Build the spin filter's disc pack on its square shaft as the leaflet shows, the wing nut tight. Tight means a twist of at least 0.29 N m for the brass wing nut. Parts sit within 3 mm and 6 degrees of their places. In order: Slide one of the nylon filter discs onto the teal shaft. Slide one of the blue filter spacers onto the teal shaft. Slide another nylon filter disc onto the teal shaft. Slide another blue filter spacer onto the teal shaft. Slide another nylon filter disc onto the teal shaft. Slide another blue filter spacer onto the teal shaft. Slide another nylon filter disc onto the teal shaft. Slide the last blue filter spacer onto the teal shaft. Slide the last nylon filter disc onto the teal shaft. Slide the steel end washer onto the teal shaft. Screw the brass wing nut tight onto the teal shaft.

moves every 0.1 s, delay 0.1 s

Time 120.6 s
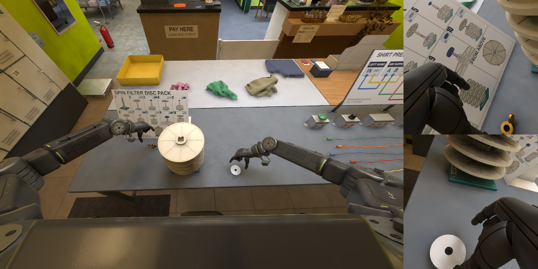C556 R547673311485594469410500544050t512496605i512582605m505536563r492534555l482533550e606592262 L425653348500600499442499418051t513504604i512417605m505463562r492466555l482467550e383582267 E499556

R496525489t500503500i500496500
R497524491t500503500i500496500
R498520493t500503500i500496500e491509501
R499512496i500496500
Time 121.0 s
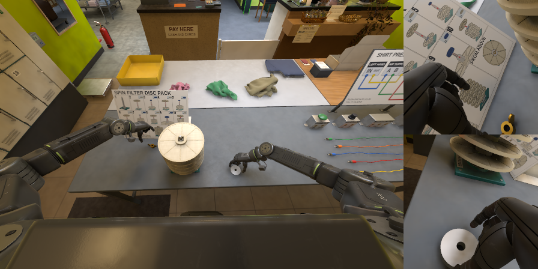C556 R546680308485594469410500544043t512500605i512576605m505536563r492534555l482533550e603596261 L425653348500600499442499418051t513504604i512417605m505463562r492466555l482467550e383582267 E499556

Rt500503500i500496500
Ri500496500
Rt500503500i501500500
R500500499
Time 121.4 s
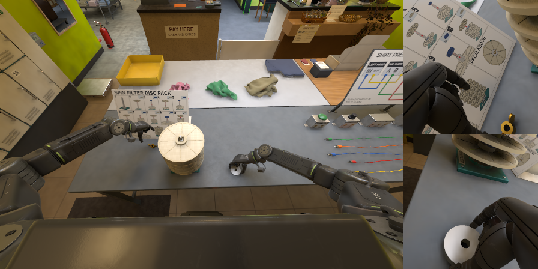C556 R546683307485594469410500544037t512504605i512571605m505536563r492534555l482533550e602597261 L425654348500600499442499418051t513504604i512417605m505463562r492466555l482467550e383582267 E499556

Rt500502500
Rt501500500i500497500
Rt500505500i500492500m500500498r500500499l500500499
Rt501511500i501487499m500500497r500500497l500500498
Rt500512500i501488499
Rt500514499i501487499m500500497l501500498
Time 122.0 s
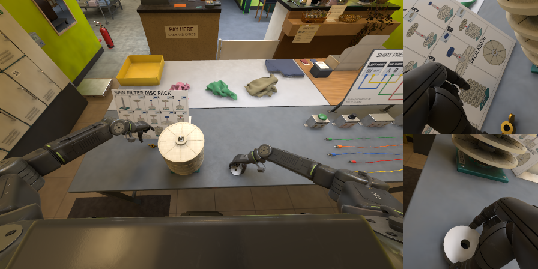C556 R546683308485594469410500544034t513505605i513569605m505536560r492534553l482533548e602597262 L425654348500600499442499418051t513504604i512417605m505463562r492466555l482467550e383582267 E499556

Rm500500497r500500498l501500498
R500494499r500500498 L500502499501499500500t500494500i501506500
R499484500m500500497r500500498l500500498 L500508499501497500500t500489500i501511500
R495469501r500500498l500500498 L499515498500494500500t500495501i501505501
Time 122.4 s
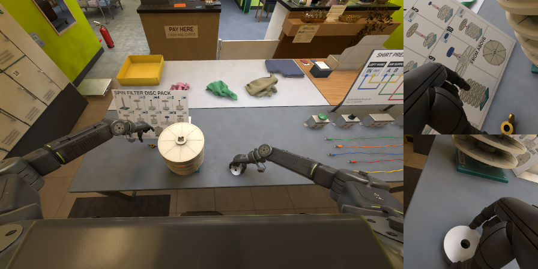C556 R546683307485594469410500544033t512507605i513569606m505536557r492534551l483533546e602597262 L425654348500600500443500418046t513501605i513421605m505463562r492466555l482467550e383582267 E499556

R488455502 L498522498500491500500t500499500i500501500
R481444504t502512499m500500498r499500498l500500498 L497526498500488500500t500497500i500503500
R472438505 L497529497501487500500t500494500i500507500m500500499
R466435507e507476515 L498527498501487500500t500501500i499500500m499500500e509513501
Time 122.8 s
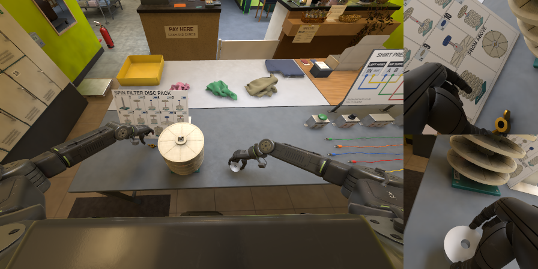C556 R542669309485594469410500544033t512507605i513569606m505536555r492534549l482533544e606592262 L424661348500600499451500413038t513495605i513427606m505463562r492466555l482467550e384585267 E499556

R462434507m500501499r500501499l500501499e502478519 L497524498501489500500t500501500i500499500m500500501
R461433508 L498517498t500495500i500506500m500500499l500500499
R461434507 L499510498500496500500t500500499i500500499m501500500l500501500
R461434507 Lt499500500i500501500l500501500
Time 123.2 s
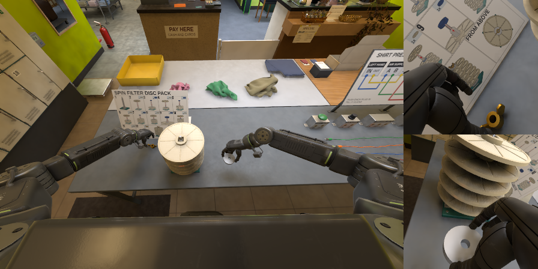C556 R530649312485594469410500544034t513507605i513569606m505537553r492534548l482534543e608584266 L423669347501600500461500408033t513493605i513431606m505463562r492466555l482467550e387588266 E499556

R461434507 Lt500501500i500497500m500500501l500500501
R460434508 Li500499500
R458436508 Lt500499500
R452444510m500501499r500501499l500501500e472487537
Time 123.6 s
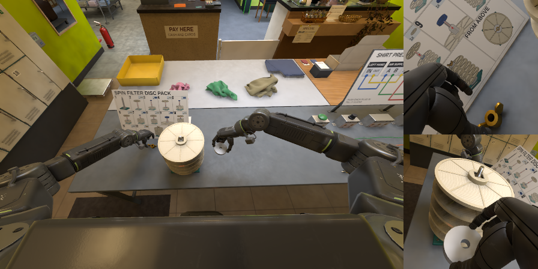C556 R518628315485594469410500544034t513507605i513569606m505537553r492535548l482534543e605580274 L423669347501600500462500408035t513493605i513429606m505464563r492466555l482467550e387589266 E499556

R444457512
R436472514
R430485515
R430495515
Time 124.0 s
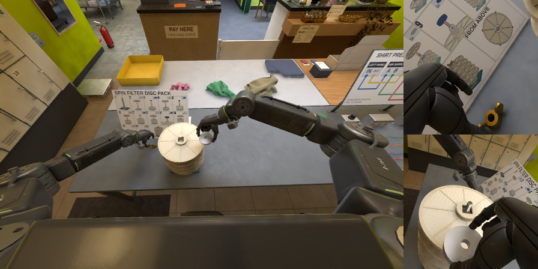C556 R500615320485594469410500544034t513507605i513569606m505538552r492535547l482535543e595577286 L423669347501600500462500408034t513493605i513428605m505463563r492466555l482467551e387589266 E499556

R434501513
R445507511
R460512507
R476513504
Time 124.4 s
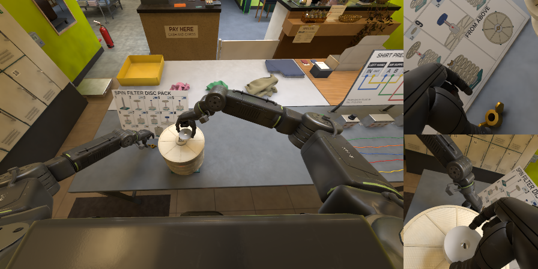C556 R480616324485594468410501544034t513507605i513569606m505538552r492535547l482535543e577579297 L423669347501600500462500408034t513493605i513428605m505463563r492466555l482467551e388589266 E499556

hold
hold
hold
R501500499
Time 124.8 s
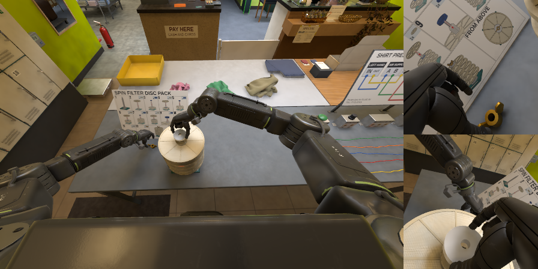C556 R475619325485594469410500544034t513507605i513569606m505538552r492535547l482535543e571581298 L423669347501600500462500408034t513493605i513428605m505463563r492466555l482467551e388589266 E499556

hold
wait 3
R503499498
hold
hold
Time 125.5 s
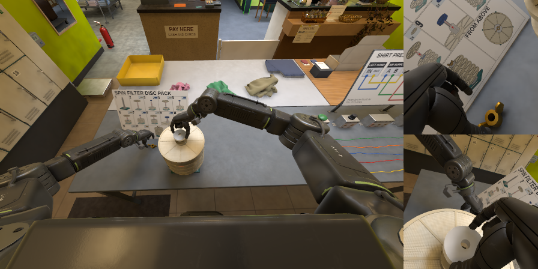C556 R475619326485594469410500544034t513507605i513569606m505538552r492535547l482535543e571581298 L423669347501600500462500408034t513493605i513428605m505463563r492466555l482467551e388589266 E499556

R501499499
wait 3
R501500499
R501501499
R501503498e500498501
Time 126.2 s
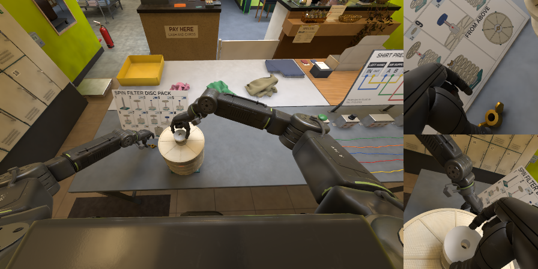C556 R476619326485594469410500544034t513507605i513569606m505538552r492535547l482535543e571581298 L423669347501600500462500408034t513493605i513428605m505463563r492466555l482467551e388589266 E499556

R502503498
R502503499
R501503499
R501504499
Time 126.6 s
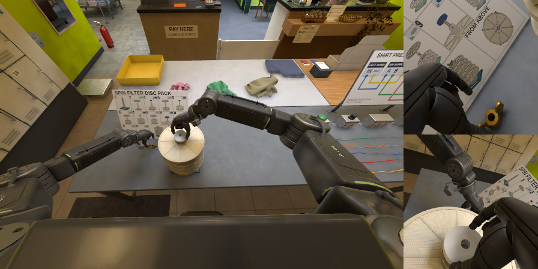C556 R476620325485594469410500544034t513507605i513569606m505538552r492535547l482535543e571581298 L423669347501600500462500408034t513493605i513428605m505463563r492466555l482467551e388589266 E499556

R501506498
R501506498
R501507499
R501507499
